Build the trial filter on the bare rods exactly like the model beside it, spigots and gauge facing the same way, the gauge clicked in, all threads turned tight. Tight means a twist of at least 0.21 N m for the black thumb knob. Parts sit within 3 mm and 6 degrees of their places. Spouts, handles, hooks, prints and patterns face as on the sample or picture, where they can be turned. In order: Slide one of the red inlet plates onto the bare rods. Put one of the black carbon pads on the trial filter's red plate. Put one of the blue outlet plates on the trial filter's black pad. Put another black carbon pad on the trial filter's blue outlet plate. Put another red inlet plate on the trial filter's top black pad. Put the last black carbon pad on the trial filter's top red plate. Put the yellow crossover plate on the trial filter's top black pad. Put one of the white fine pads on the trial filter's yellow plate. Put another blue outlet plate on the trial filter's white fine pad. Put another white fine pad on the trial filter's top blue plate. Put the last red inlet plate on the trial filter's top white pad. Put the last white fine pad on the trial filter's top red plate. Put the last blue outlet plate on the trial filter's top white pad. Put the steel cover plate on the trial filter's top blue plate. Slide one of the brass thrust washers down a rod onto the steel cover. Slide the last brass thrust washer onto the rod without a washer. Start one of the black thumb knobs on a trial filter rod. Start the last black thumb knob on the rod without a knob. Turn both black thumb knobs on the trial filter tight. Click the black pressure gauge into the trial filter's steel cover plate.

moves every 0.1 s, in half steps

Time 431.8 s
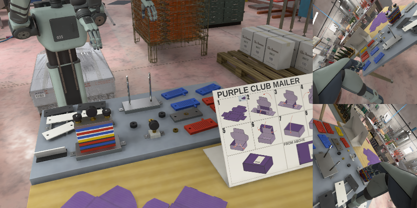C530 R429584530499600500554500416081t513490603i518589604m503590605r489590602e349524565 L483578627500600500446500584081t513510603i518411604m503411605r489410602e417510632

R497498501 L497498501
R497504501 L497504501
R496520502e501520498 L497518501e502520497
R496536499e501538498 L497534501e501536498
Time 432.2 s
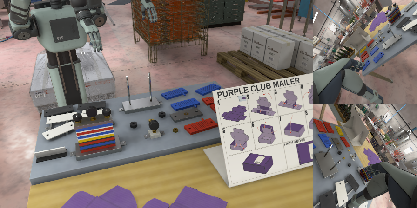C530 R429587530499600500554500416081t513490603i518589604m503590605r489590602e350525564 L483582627500600500446500584081t513510603i518411604m503411605r489410602e417511632

R497542501e501546498 L497542501e501544498
R497540501e501544498 L497540501e501542498
R497532501e501540503 L496532502e497540501
R496514502e501524503 L496514502e497524501
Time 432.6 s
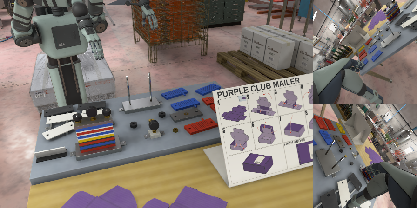C530 R429596530499600500554500416081t513490603i518589604m503590605r489590602e350535565 L483590627500600500446500584081t513510603i518411604m503411605r489410602e417520632

R496500502
hold
hold
hold
B501501499
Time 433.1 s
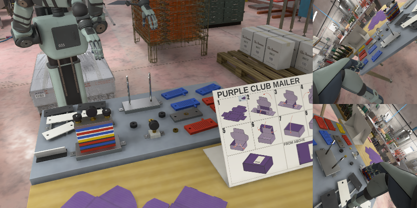C530 R429595530499600500554500416081t513490603i518589604m503590605r489590602e350535565 L483590627500600500446500584081t513510603i518411604m503411605r489410602e417521632

B504506497
B510514493
B516523488
L507504500 B522530484
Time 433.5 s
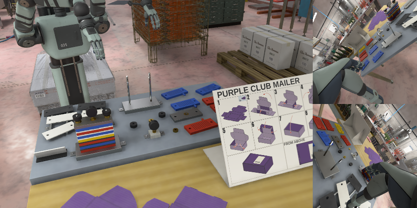C530 R432595528500600500552500415081t513490603i518589604m503590605r489590602e355536564 L488589624500600500448500586081t513510603i518411604m503411605r489410602e424521630

B527537480
B531543477
B534547475
R498498503 B536550474
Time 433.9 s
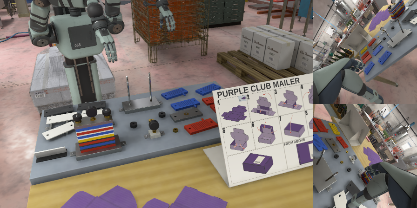C530 R447596521499600500546500411081t513490603i518589604m503590605r489590602e372536563 L510590613500600500454500589081t513510603i518411604m503411605r489410602e445521624

B538552472
B539553471
B539553471
B538552472
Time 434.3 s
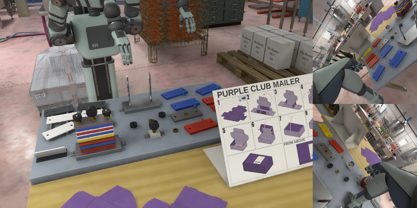C530 R465596510499600500538500408081t513490603i518589604m503590605r489590602e394535559 L536590597500600500462500593081t513510603i518411604m503411605r489410602e472521613

B536549474
B533545476
B529540478
B524534481
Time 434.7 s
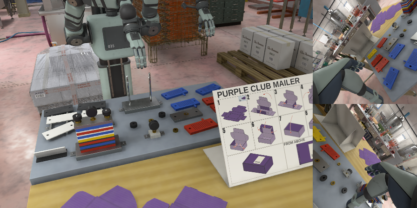C530 R480596500499600500531500405081t513490603i518589604m503590605r489590602e411535554 L557590581500600500469500595081t513510603i518411604m503411605r489410602e493521602

B519527485
B513519490
B508512494
hold
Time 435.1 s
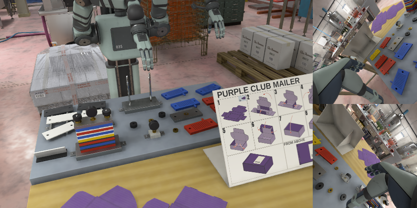C530 R486596495499600500528500404081t513490603i518589604m503590605r489590602e419535551 L566590573500600500473500596081t513510603i518411604m503411605r489410602e503521597

hold
B500500500
E498507
E496518
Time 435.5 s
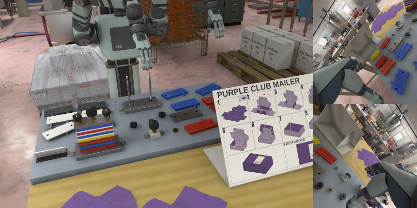C530 R485595495499600500528500404081t513490603i518589604m503590605r489590602e420535551 L565590573500600500473500596081t513510603i518411604m503411605r489410602e504521597

E495524
hold
hold
hold
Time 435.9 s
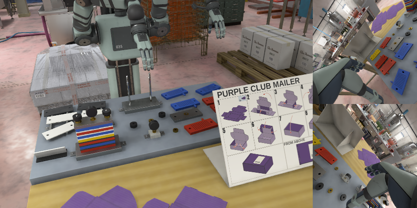C530 R486595495499600500528500404081t513490603i518589604m503590605r489590602e420535551 L566590573500600500473500596081t513510603i518411604m503411605r489410602e504521597

hold
hold
hold
hold
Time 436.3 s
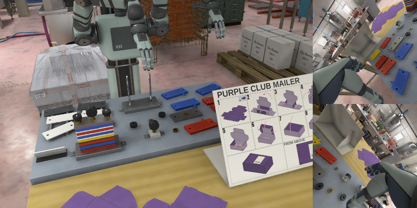C530 R486595495499600500528500404081t513490603i518589604m503590605r489590602e420535551 L566590573500600500473500596081t513510603i518411604m503411605r489410602e504521597

R477516500500498500500t500502501i500498501m500498500r500498500 L491510481t500498501i500502501m500502500r500502500
R457534496500496500500t500505501i500495501m500495500r500495500 L483524458500498500500t500496501i500505501m500505500r500505500
R437554488501496498500t500504501 L476540433t500496501r500505500
R423568486501494498500t500504500i500495500m500495500r500495500 L472550417500498500500t500495500i500505500m500505500r500505500e481522459
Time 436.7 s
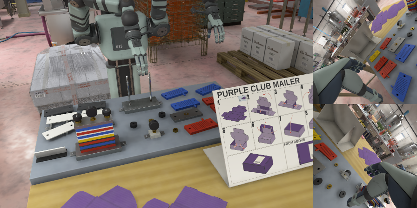C530 R478603494499600500530500405079t513494604i518584605m503586605r490586602e411536547 L563595564499600500472500596079t513507604i518416605m503414605r490414602e502524591

R418572487500492500500t500506501i500498500m500499500 L472554411498496499500t500494500i500505500m500505500r500505500e479526458
R420572489500492500500t500520502i500490502m500495501 L471552412499496498500t500498500i500501500m500501500r500505500
R420572489500492500500t500501500i500499500m500498500r500499500 L473554413499496498500t500488501i500507501m500504500r500503500e480534455
R418572489500492500500t500509501i500494501m500496500 L474554411498496499500t500499500i500501500m500501500e491522472
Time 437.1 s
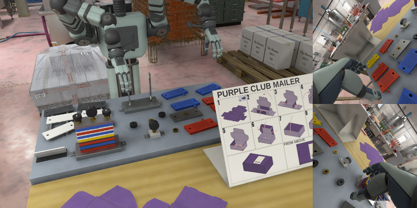C530 R460619491500600500536500407061t513506606i518577607m503581606r490583602e395542540 L557608545500600501469500595069t513501605i518420606m503418605r490420602e497531581

R418574489500494500500t500491499i500504499m500500499 L474554411498496499500t500492500i500504500m500502500e501514484
R420574487500494500500 L473554413500496500500t500504499i500498499e509514484
R422570488500492500500m500501500 L473554413500496500500e518516482
R424570488500492500500t500497499 L474554411498496499500i500498500e525520478
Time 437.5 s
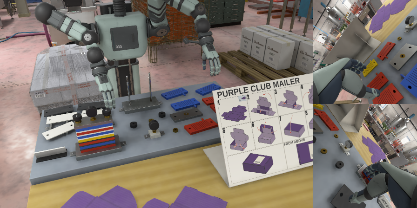C530 R442636488500600500541500409070t513498605i518581606m503581605r490582602e379551537 L552621525500600501467499594066t513499604i518421605m503420605r490420602e498534578

R432562491500494500500 L474554411498496499500t500502500e533524474
R444550492500496500500 L475554414498496499500e529536467
R460534495500496500500 L477554414498496499500e524548459
R474520497 L475554414e521556456
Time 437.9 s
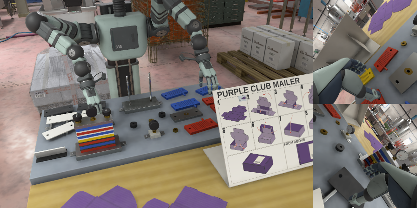C530 R430648486500600501544501410072t513497605i518581606m503581605r490582602e368559536 L546633504500600501464499593068t513501604i518421605m503420605r490420602e504541571

R490508499 L477552414498496499500e513564454
R498502501 L477554416
L479546429500496500500
L481538442
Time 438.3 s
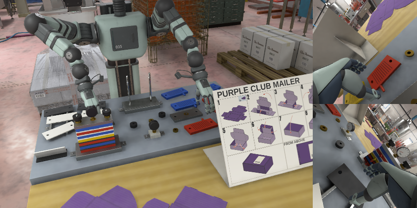C530 R428649485500600501545501410072t513497605i518581606m503581605r490582602e367560537 L540645486500600501461499592068t513501604i518421605m503420605r490420602e506555562

L487526459
L493516475498500499500
hold
L500500500
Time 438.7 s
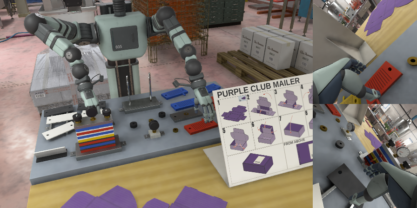C530 R428649485500600501544501410072t513497605i518581606m503581605r490582602e367560537 L538650479500600501461499592068t513501604i518421605m503420605r490420602e507562558

hold
R501498502
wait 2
R501498504
L503496505
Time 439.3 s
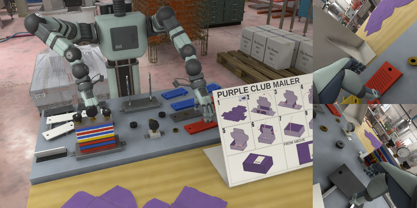C530 R428649486500600501545501410072t513497605i518581606m503581605r490582602e367560537 L538650479500600500461499592068t513501604i518421605m503420605r490420602e507562558

R501496502
L501498504
R501498502
hold
Li500499500
Lt500502500i501497500m500499500r500506500
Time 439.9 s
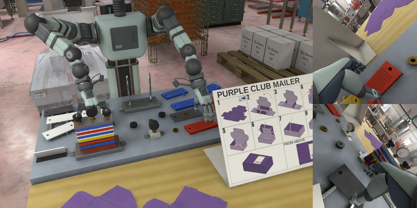C530 R428649486500600501544501410072t513497605i518581606m503581605r490582602e367559537 L538649479500600500461500592068t513501604i518420605m503420605r490420602e507562559

Lt500506500i501494500m501496500r500528493
Lt500508499i502493499m501492500r501543473
Lt500507499i502494499m502492500r502537459
Lr502518464
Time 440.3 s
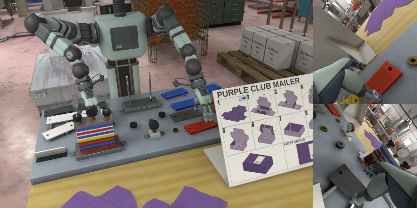C530 R428649486500600501544501410072t513497605i518581606m503581605r490582602e367559537 L538649479500600500461500592081t513508604i520413605m505413605r491462578e507562559

Lr501504479
Lm500499500
Lr500500496
Ri500501500 Lr500500498
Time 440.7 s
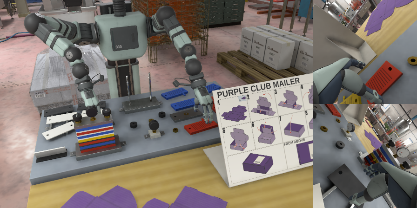C530 R428649486500600501544501410072t513497605i518581606m503581605r490582602e367559537 L538649479500600500461500592081t513510603i520411604m505411605r492466556e507562559

Rt500498500i501503500m500502500r500493500
Rt500495499i501505499m501504500r500471493
Rt500494499i502506499m502507500r501455474
Rt500494499m502506500r502461461
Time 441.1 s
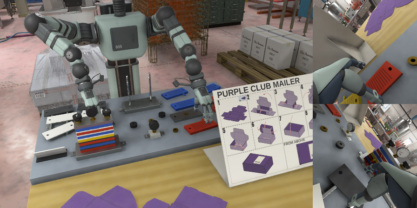C530 R428649486500600501544501410081t512492604i519588605m505587605r490544587e367559537 L538649479500600500461500592081t513510603i520411604m505411605r492466555e507562559

Rm501504500r502480462
hold
Rm500501500
Rr500500497
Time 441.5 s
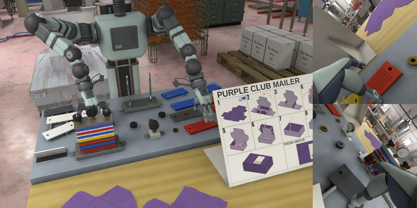C530 R428649486500600501544501410081t512489603i520589604m505589605r492533557e367559537 L538649479500600500461500592081t513510603i520411604m505411605r492466555e507562559

L501508502t500497501i500503501m500503500
L501522504t500496501i500505501m500507500
L498536506t500496501m500505500
L498544506t500495500i500505500m500505500
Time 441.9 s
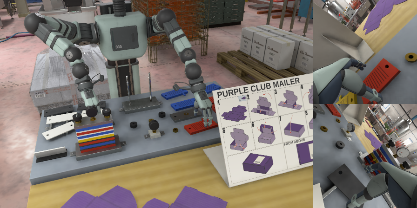C530 R428649486500600501544501410081t512489603i520589604m505589605r492533556e367559537 L538655480500600501461499592077t513506604i520416605m505416605r492466555e507565558

L499538504501500498500t500495500i500505500m500504500
L501526502t500489502i499505501m500506500r500500499
L501514502500500500500t500499500i500501500m500501500r500501500
L501508504t500493500i500503500m500503500r500501500
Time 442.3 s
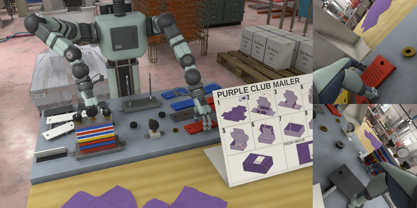C530 R428649486500600501544501410081t512489603i520589604m505589605r492533556e367559537 L538661480500600501461499592066t513499605i520421606m505421605r492466555e508569556

Lt501481499i500510500m500509499r500500498
Lt500502500i500499500m500499500r500499500
Lt500508499m500497500
Lt500511499i500495499m500495500
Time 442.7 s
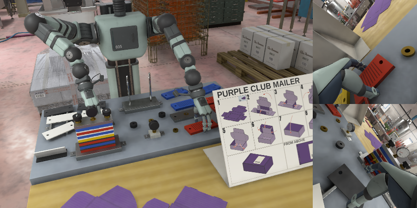C530 R428649486500600501544501410081t512489603i520589604m505589605r492533556e367559537 L538661480500600501461499592065t513499605i520421606m505421605r492466555e508570556

Lt500505499i500498499m500498500r500500501
Lt500498500i500502500m500504500
Lt500495500i500506500m500505500
Lt500495500m500505500
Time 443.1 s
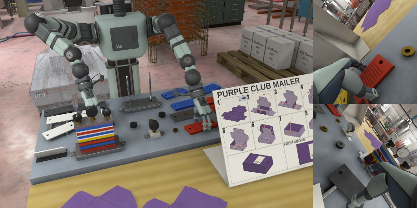C530 R428649486500600501544501410081t512489603i520589604m505589605r492533556e367559537 L538661480500600501461499592062t513498605i520424605m505424605r492466556e508570556

Lt500495500i500505500m500505500
Lt500495500i500505500m500505500
Lt500495500i500505500m500505500
Lt499500500i500501500m501500500
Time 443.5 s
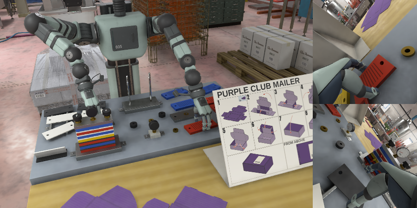C530 R428649486500600501544501410081t512489603i520589604m505589605r492533556e367559537 L538661480500600501461499592054t513495605i520428605m505428605r492466556e508570556

Lt500494500i500502500m500502500r500500499
Lt500486499i500505500m500506499r500500497
Lt501481499i499508500m499509499
Li499509500
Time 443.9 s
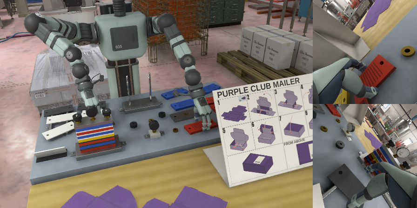C530 R428649486500600501544501410081t512489603i520589604m505589605r492533556e367559537 L538661480500600501461499592052t513493605i520428605m505428605r492466553e508570556

Lt501482498i499510499m500510498r500500498
Lr500500498
Lr500500498
Lr500500498
hold
Lr500500498
hold
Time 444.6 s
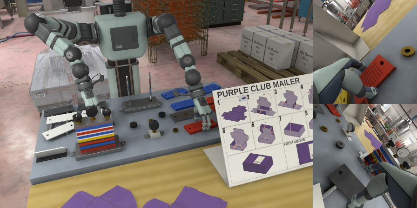C530 R428649486500600501544501410081t512489603i520589604m505589605r492533556e367559537 L538661480500600501461499592052t513494604i520429605m505429605r492466549e508570556

L501486502
L501466502t502481498r500499498
L494444507
L483428514
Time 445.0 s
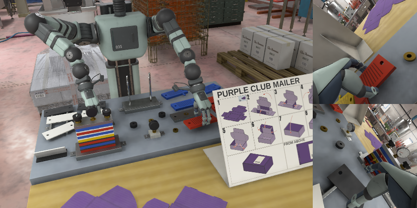C530 R428649486500600501544501410081t512489603i520589604m505589605r492533556e367559537 L537653481500600501461499592052t513494605i520429605m505429605r492465547e507565558

L470424525500502500500
L454424537e481424536
L443426546500504500500e490418547
L440428549e489424551
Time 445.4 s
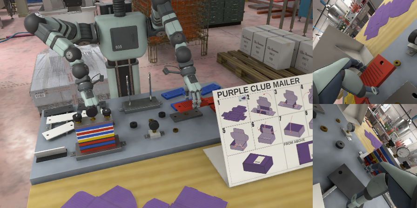C530 R428649486500600501544501410081t512489603i520589604m505589605r492533556e367560537 L527637489501600501463500593052t513494605i520429605m505429605r492465547e502547566

L438428549499504502500e487430552
L438426549e482436555
L438430549502502501500e485444558
L437434550502504501500e485452560
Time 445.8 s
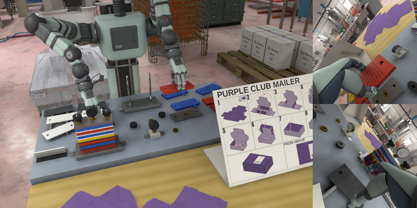C530 R428649486500600501544501410081t512489603i520589604m505589605r492533556e367559537 L513621499501600501465499594052t514494605i520429605m505429605r492465547e498532579

L432442553e489456559
L424458559500504500500e494464555
L421478562500506500500e495472546
L419496564e499482533
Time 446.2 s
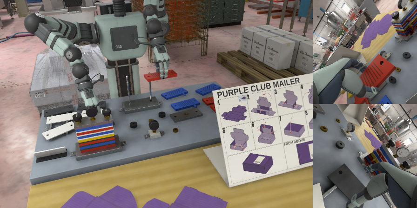C530 R428649486500600501544501410081t512489603i520589604m505589605r492533556e367560537 L496614512501600501469500595052t514494605i520429605m505429605r492465547e496523593

L419504562501504502500e508488521
L419506562501504502500e514494510
L427506558500504500500t500481498i500509500m499509499r500499500e515500500
L438506549500504500500e512504493
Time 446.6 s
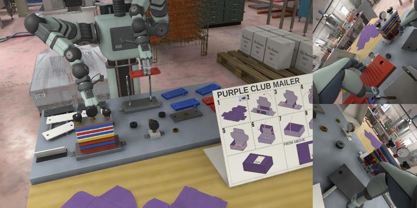C530 R428649486500600501544501410081t512489603i520589604m505589605r492533556e367560536 L479615525501600500472500596052t513494605i520429605m505429605r492464547e498521596

L453504538e507504492
L469502526e502504492
L483500516e502504494
Le502502494
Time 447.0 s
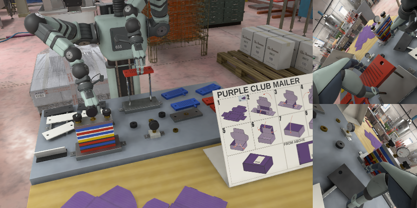C530 R428649486500600501544501410081t512489603i520589604m505589605r492533556e367560537 L473616529501600501472500596052t513494605i520429605m505429605r492464547e499522595

L501498504500502500500
hold
hold
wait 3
R501508502t500503501i500497501m500497500 L500502500
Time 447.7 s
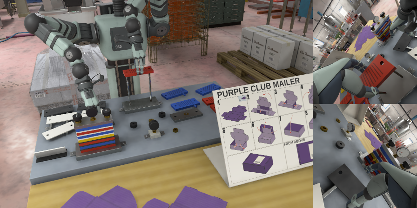C530 R428649486500600501544501410081t512489603i520589604m505589605r492533556e367560536 L473616530501600501473499596052t513494605i520429605m505429605r492464547e499522595

R501518504t500505501i500495501m500495500 L500506500502500501500
R499524504 L500508500
R499526502t500504501i500496500m500495500 L501508502
R501526502t500505501i500499500m500498500 L501506502
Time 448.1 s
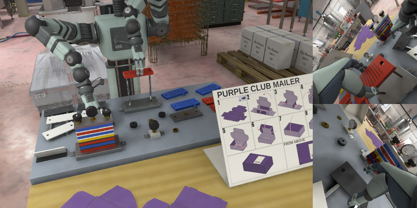C530 R428654486500600501544501410077t513494604i520583606m505584605r492533556e368562535 L473618529501600502473498596052t513494605i520429605m505429605r492464547e498522594

R501526504t500520502i500492501m500492500r500500498 L501506502
R501518502t500502500i501500500m500499500r500500499 L501506502
R501512502t500511501i500493501m500493500r500500499 L501504502
R501508502t500491498i500503499m500502500r500500501 L501502502
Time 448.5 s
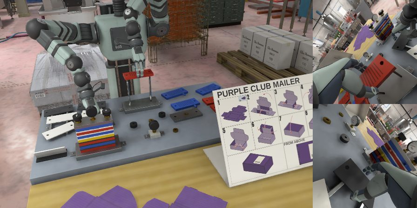C530 R428659486500600501544501410063t512504606i520579606m505580605r492533555e369565534 L473619529501600502473499596052t513494605i520429605m505429605r492464547e498523593

R501506502
hold
R501502502
Rt500499500
